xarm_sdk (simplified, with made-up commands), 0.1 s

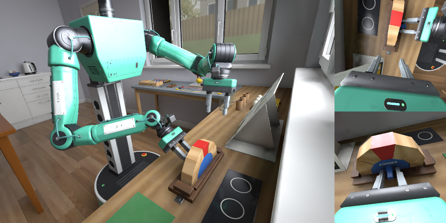R 614 -146 44, 82 0 -58, 0 -100 0, 32. L 656 -13 194, 0 -18 -98, -100 0 0, 54. Base. Camera 867 -570 430, -59 72 -37, 79 61 -8
right.set_servo_cartesian([613.6, -146.3, 43.5, -179.5, -54.8, -0.6])
right.set_gripper_position(248)
left.set_servo_cartesian([655.9, -13.0, 193.9, -179.8, -10.6, -90.2])
left.set_gripper_position(418)
base.move(0.0, 0.0, 0.0)

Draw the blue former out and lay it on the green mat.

right.set_servo_cartesian([613.4, -146.4, 43.6, -179.6, -54.8, -0.5])
right.set_gripper_position(3)
